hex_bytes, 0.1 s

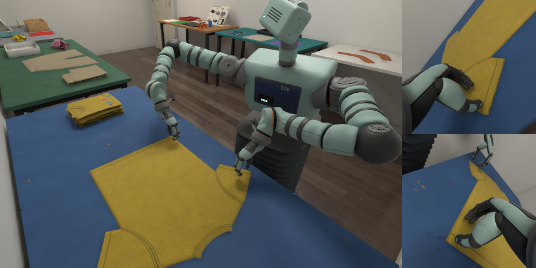R -123 551 783, 0 100 0, 57 0 -82, 35, tips 12 16 104, 17 63 105, 4 63 105. L 153 548 568, 0 100 0, 77 0 64, 32, tips 13 -17 104, 18 -61 105, 4 -63 105. Base. Camera 582, 0 57 82, 100 0 0

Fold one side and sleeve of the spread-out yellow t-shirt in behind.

7FD8018078008008008DE8008008008008008008008008008008058128008008008DC800800800800800800800800800800800800
